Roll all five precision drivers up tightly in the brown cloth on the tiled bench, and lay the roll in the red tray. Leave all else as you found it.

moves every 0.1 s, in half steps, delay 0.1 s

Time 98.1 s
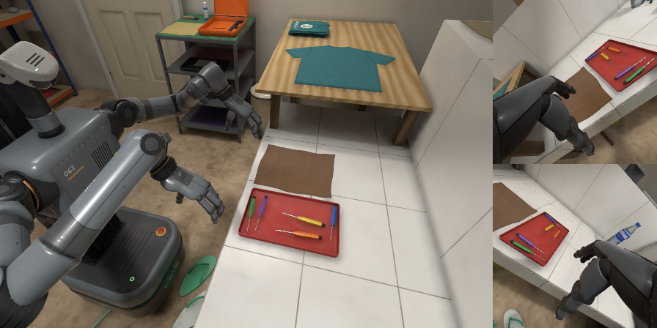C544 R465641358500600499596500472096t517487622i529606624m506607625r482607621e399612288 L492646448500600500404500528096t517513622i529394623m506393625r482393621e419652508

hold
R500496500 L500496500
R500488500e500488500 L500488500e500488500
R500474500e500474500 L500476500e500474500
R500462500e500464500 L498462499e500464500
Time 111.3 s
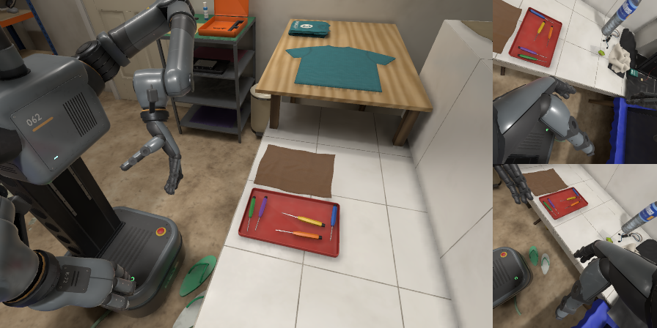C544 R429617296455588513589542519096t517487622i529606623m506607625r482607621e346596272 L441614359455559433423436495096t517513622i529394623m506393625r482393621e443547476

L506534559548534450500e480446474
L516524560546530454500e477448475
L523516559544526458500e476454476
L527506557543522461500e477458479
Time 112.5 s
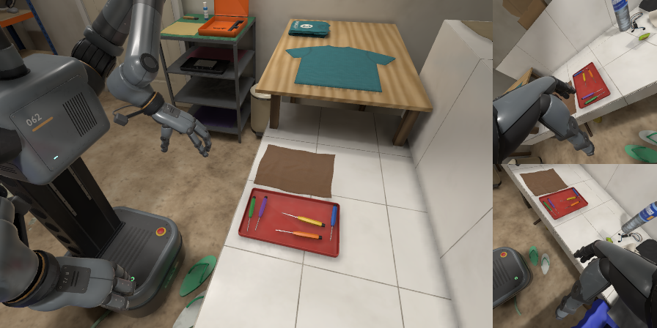C544 R429617296455588513589542519096t517487622i529606623m506607625r482607621e346596272 L456617391501600508400501507096t517513622i529394623m506393625r482393621e431526467

L504496505
hold
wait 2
B500500502
B499500508
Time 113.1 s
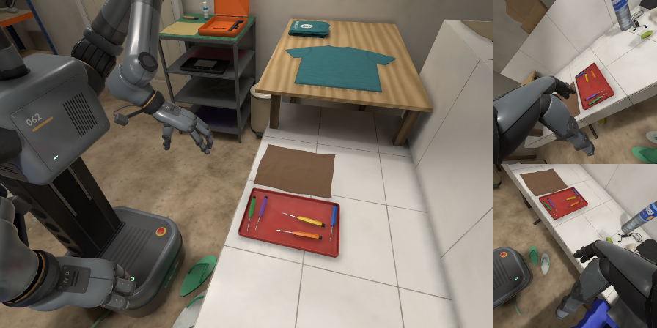C544 R429617296455588513589542519096t517487622i529606623m506607625r482607621e346596272 L456617392503599510400502508096t517513622i529394623m506393625r482393621e430525467

B498500518
L499500502 B497500529
R501498503 L500500504500498500500 B496500538
B495500546
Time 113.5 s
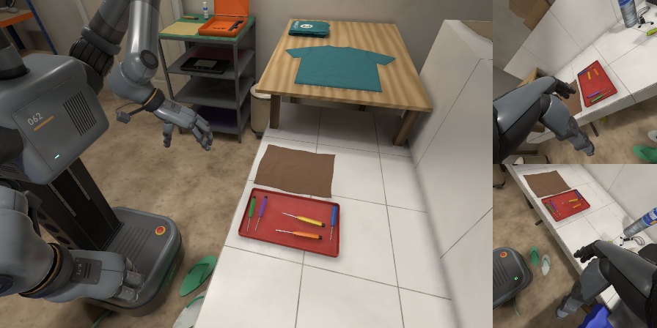C544 R434617301454588511587542524096t517487622i529606623m506607625r482607621e355596273 L456617398502599510400502502096t517513622i529394623m506393625r482393621e424525473

B494500553
B493500560
R501500503 B492500566
B492499571
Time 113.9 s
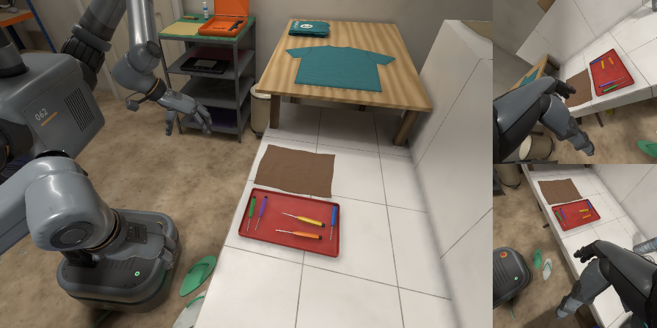C544 R447617317453588503582542538096t517487622i529606623m506607625r482607621e374596276 L452617417501599510401502485096t517513622i529394623m506393625r482393621e408525486

L499500502 B492499576
B492499580
B491499582
B490499584
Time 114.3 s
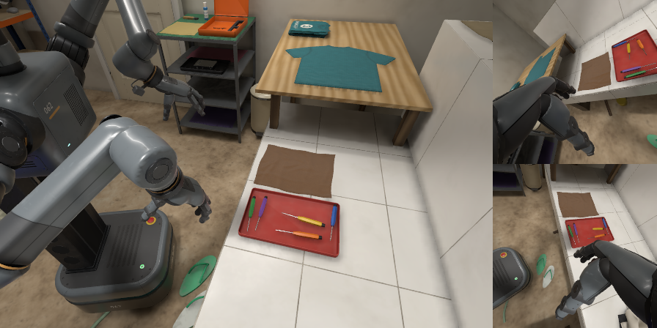C544 R460617343454588492572542555096t517487622i529606623m506607625r482607621e399596287 L443617441498599510407502463096t517513622i529394623m506393625r482393621e383525498

B490499583
B491499582
B491499580
B492499577
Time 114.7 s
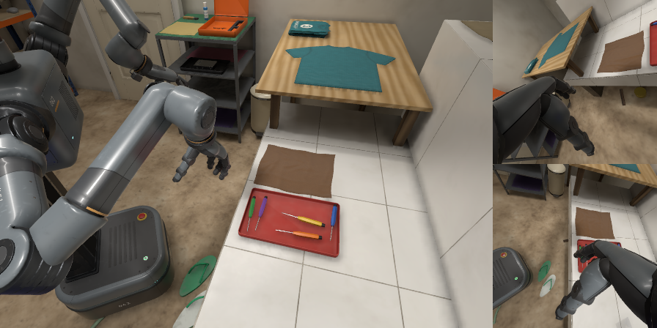C544 R467617373457588481556542571096t517487622i529606623m506607625r482607621e422596303 L426617464496599509419502441096t517513622i529394623m506393625r482393621e355525505

B492499573
B493499568
B493499562
B494499554
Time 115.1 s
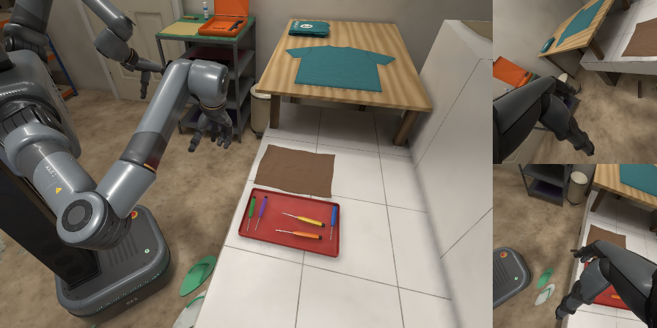C544 R468617400462588472540542581096t517487622i529606623m506607625r482607621e437596321 L408617480494599508433502425096t517513622i529394623m506393625r482393621e331525505

R501500498 B494499546
L501500498 B496500538
B497500529
R501500498 B498500521
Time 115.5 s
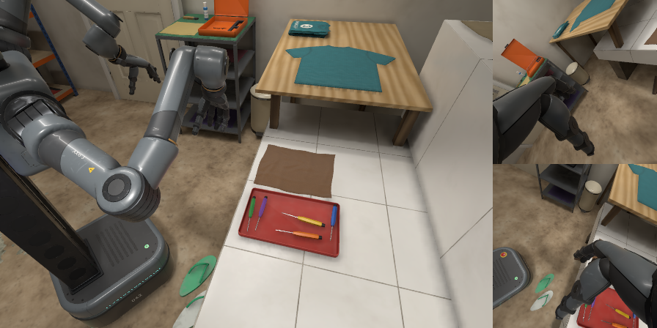C544 R465617416466588468529542586096t517487622i529606623m506607625r482607621e444596333 L395617488493600507444502417096t517513622i529394623m506393625r482393621e317525503

B499500512
R499500497 L501498498 B501500504
R501500498 B507500501
B516500502
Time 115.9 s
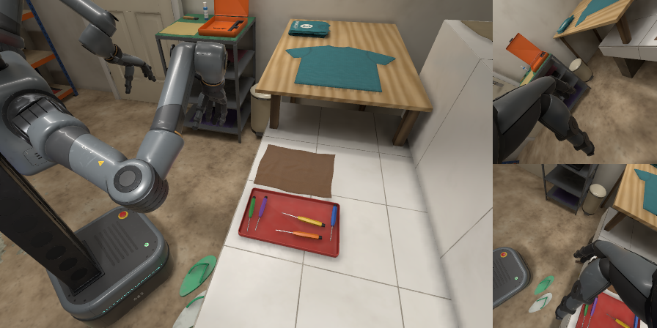C544 R464617419467588467526542587096t517487622i529606623m506607625r482607621e446596336 L393617489493599507446502416096t517513622i529394623m506393625r482393621e315525503

B526500505
B535500508
B544500510
B550500512
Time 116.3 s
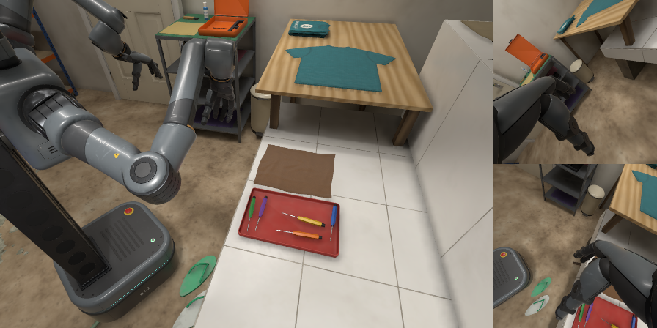C544 R473617429468589467525542587096t517487622i529606623m506607625r482607621e457596347 L401617498493599507447503415096t517513622i529394623m506393625r482393621e324525513

B556501512
B561501513
B566501511
B569501511
